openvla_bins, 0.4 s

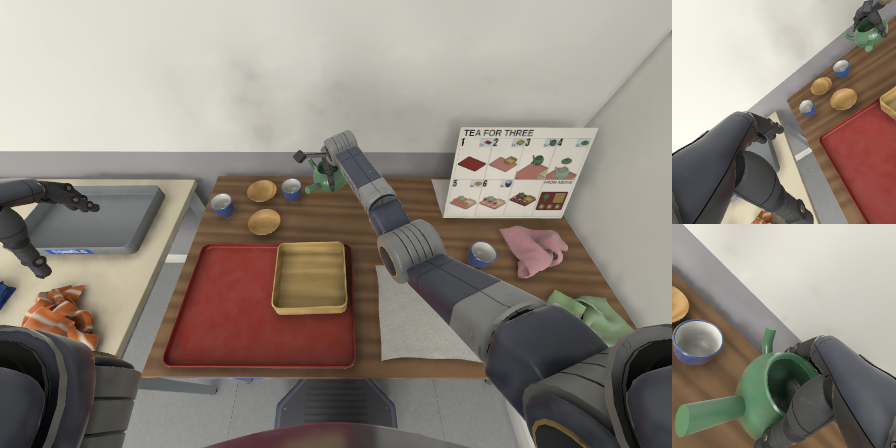R -24 -167 834, -1 52 85, -18 -84 51, 96, tips 15 -15 122, 22 106 124, 4 104 126, -13 99 122, -27 99 105. L -418 18 392, 0 58 81, 0 81 -58, 96, tips 15 12 123, 21 -106 124, 4 -106 125, -13 -107 122, -28 -104 102. Base. Head 0 54. Camera 723, 0 -58 -82

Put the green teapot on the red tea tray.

128 127 126 128 127 128 240 128 128 128 128 128 128 128 128 128 128 128 128 128 128 128 128 127 127 128 128 128 255 128 128 128 128 128 128 128 128 128 128 128 128 128 128 128 128 128 128 128 128
